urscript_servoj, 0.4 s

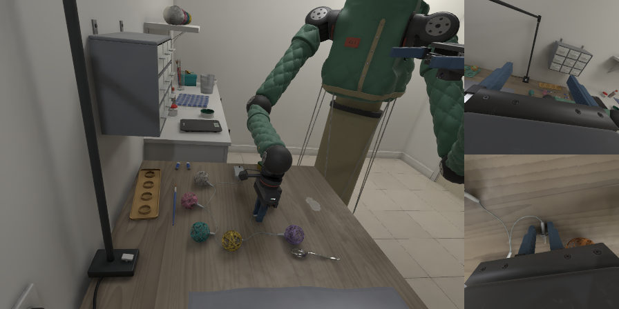R joints 44 8 -53 68 30 -91 -97, 873 13 13, 10 -9 -99, -65 -76 0, 24. L joints 26 27 2 118 -108 60 -18, 803 266 539, 70 -71 -7, -71 -70 5, 110. Torso joints 812. Camera 1479 322 557, -72 -53 -44, -62 78 10
servoj([0.7610, 0.1468, -0.9191, 1.1882, 0.5224, -1.5859, -1.6913]) # right
rq_move(200) # right
servoj([0.4540, 0.4648, 0.0366, 2.0553, -1.8884, 1.0485, -0.3192]) # left
rq_move(0) # left
set_torso([0.812])

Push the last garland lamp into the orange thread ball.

servoj([0.7728, 0.1588, -0.9275, 1.2415, 0.5060, -1.6297, -1.6684]) # right
rq_move(189) # right
